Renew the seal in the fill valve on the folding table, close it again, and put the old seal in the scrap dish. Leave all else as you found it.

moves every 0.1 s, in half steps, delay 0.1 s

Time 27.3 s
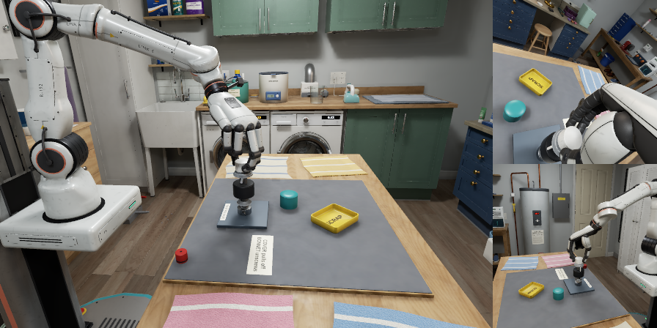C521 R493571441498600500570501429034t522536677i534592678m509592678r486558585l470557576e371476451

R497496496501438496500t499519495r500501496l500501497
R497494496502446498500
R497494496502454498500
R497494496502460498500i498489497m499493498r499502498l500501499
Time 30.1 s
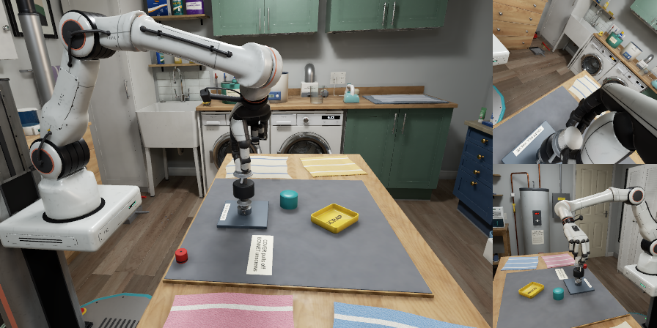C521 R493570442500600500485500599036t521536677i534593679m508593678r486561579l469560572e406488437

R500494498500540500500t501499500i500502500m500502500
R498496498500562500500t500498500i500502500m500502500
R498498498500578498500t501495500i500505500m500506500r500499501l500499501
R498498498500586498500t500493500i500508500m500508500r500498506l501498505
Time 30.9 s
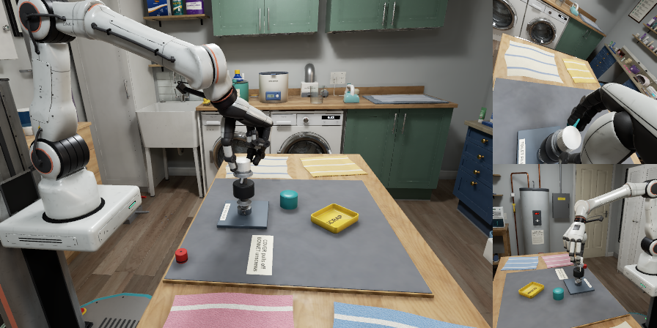C521 R493570441498600501575501566052t521530677i534603678m508603678r486558587l469557579e381478443

R496498499498562498500r500500503l500500502
R498498500498554498500r500500503
R498498500498548498500l501499502
R498498500498544498500r500499502
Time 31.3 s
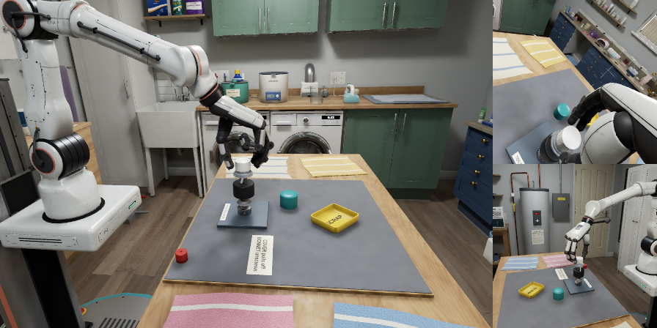C521 R493570441499600501597501525052t521530677i534604678m508604678r486558592l469557582e368476448

R498498500498540498500l501499501
R498498500498538498500l501499501
R498500500498536498500l501499501
R498500500498536500500
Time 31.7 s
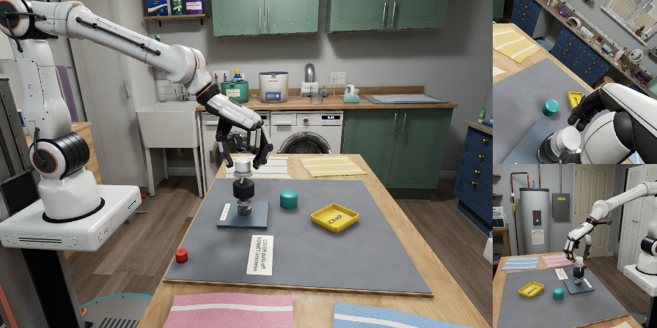C521 R493570441500600501600500498052t521530677i534604678m508604678r486557593l470556584e363475449

R496502501498538502500l500500501
R496500501498540500500
R498500500498544500500
R498500498498550502500
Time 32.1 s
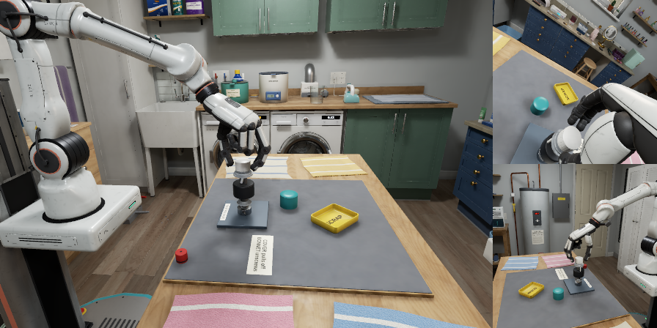C521 R493570441500600501594500465052t521530677i534604678m508604678r486557594l470555585e361475450

R498500498498560502500
R498500498498568502500
R500500500496576503500
R498502500496586503500
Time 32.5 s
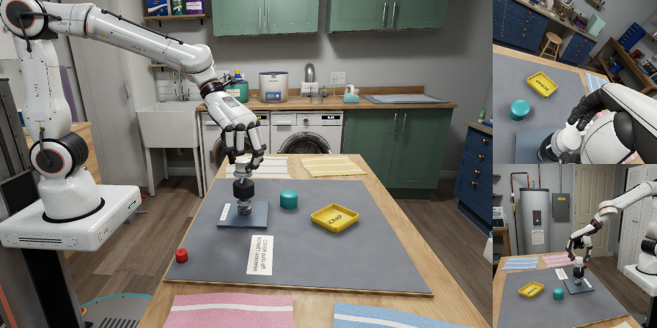C521 R493570441501600501572500431052t521530677i534604678m508604678r486557594l470555585e367476450

R498502500498590502500
R498502500499592504500
R498502500499590506500
R498502500499590504500
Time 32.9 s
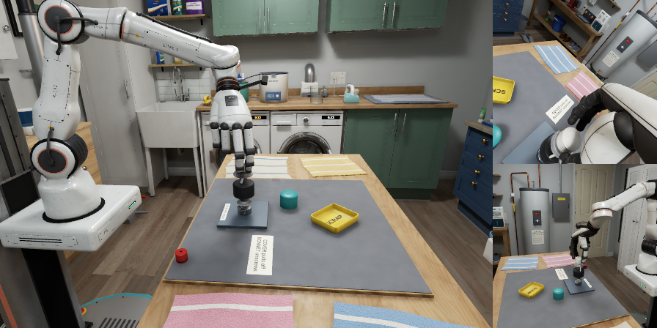C521 R493570441502600500504500400052t521530677i534604678m508604678r486557594l470555585e385478454

R498502500501592504500
R496502501501588504500
R498502500501574504500
R498502500501552504500
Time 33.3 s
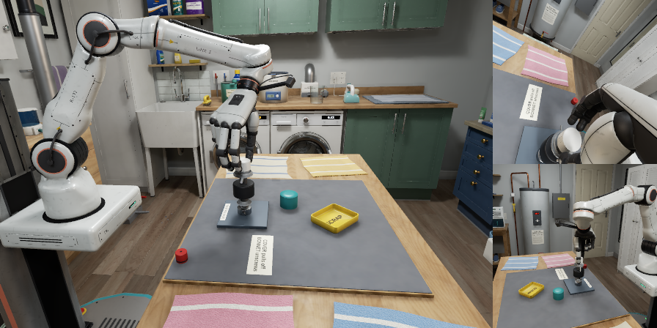C521 R493570441501600499441500419052t521530677i534604678m508604678r486557594l470555585e405487456

R496502501503530504500
hold
hold
hold
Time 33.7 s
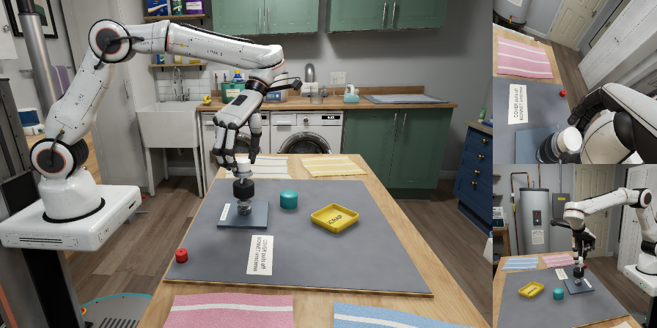C521 R493570441500600500427500432052t521530677i534604678m508604678r486557594l470555585e412491455

hold
R498498498t500505500i499496500m500495499
R498498498500496500500t500510500i499490500m500489499
R498498498500490500500t500512500i500488500m500487500
R498498498500482498500t500499500i500488500m500488500
R497498496500460498500i500488500m500489500
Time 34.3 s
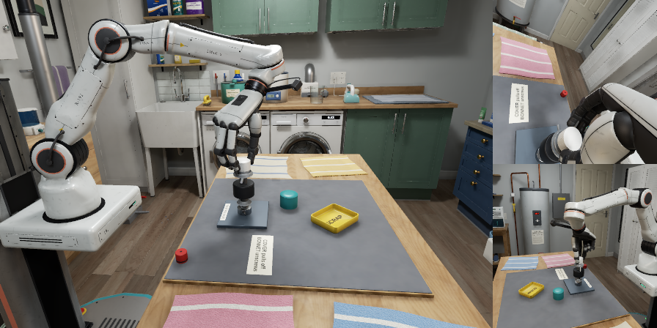C521 R493570441500600500429500429038t522535677i533595678m508594678r486557594l470555585e412490455

R495498497500436500500t500508498i499498499m500499499l500500499
R498498500500420500500t501518496i499499498m500499497r500500496l501500496
R500500502500412498500t501525495i499497498m500498497
R498498498502408498500t501521495i499494498m500495497r500500496l501501496
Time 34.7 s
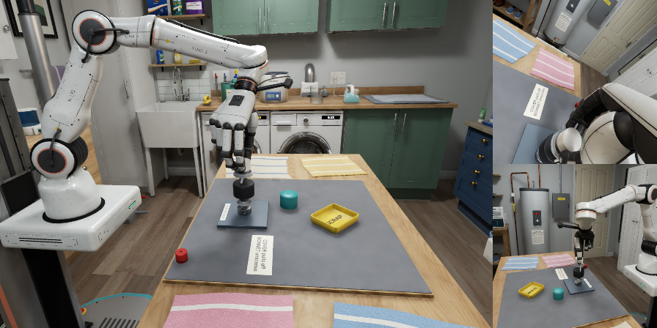C521 R493570441499600500466500406036t522534677i534592678m508591678r486557593l470556583e401484456

R497496496502410498500t501519496i499492498m500493498r500500496l501501496
R497496496501408496500r500500496
R497496496501410496500r500501496l500501497
R497496496501410496500r500501496l500501497
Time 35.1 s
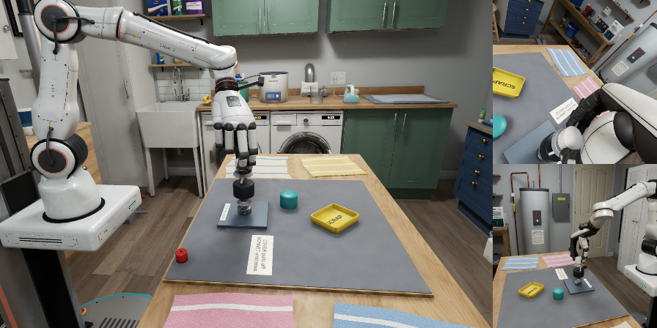C521 R493570441499600500534501406035t522536677i534593678m509592677r486557587l470557578e380477453

R498496498501414496500
R498496498501424496500r499501496l500501497
R498496498501436496500
R500496498501448496500
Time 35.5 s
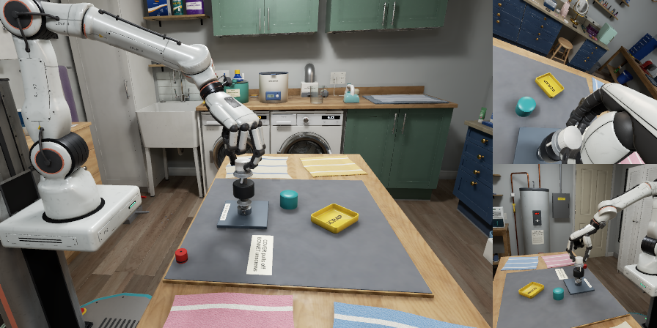C521 R493570441499600500584501446034t522537677i534594678m509592678r486557583l470558575e365475450

R499496496502454498500t500517496i498490497r500502498l500501498
R499494496502458498500
R500494498502462498500
R500494498502464498500r499502499
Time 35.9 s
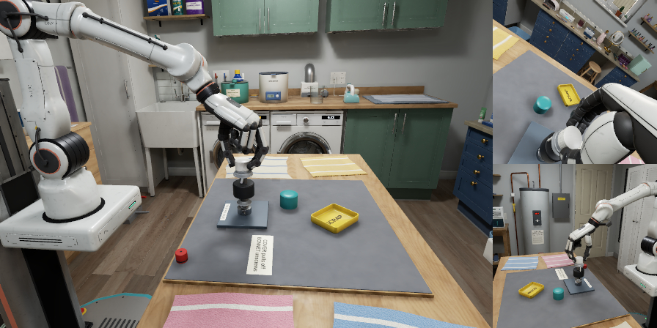C521 R493570441499600499598501480034t522537677i534594678m509592678r486559580l469559572e362475450

R499494496502464498500
R499494496502462500500
R500494498502460500500
R500494498502456498500
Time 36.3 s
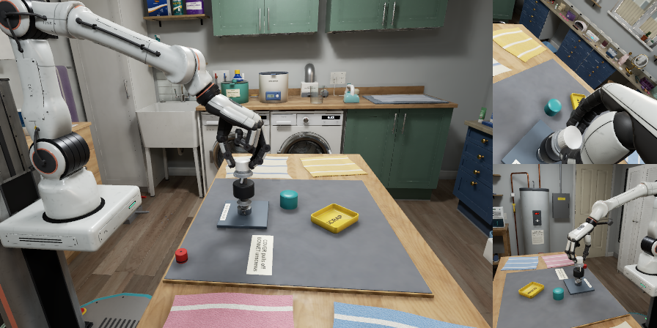C521 R493570441499600499600501508034t522537677i533594678m509592678r485561579l469559572e364475449

R500494498502452498500
R502494498504446499500
R502494498504442499500
R500494498502434500500
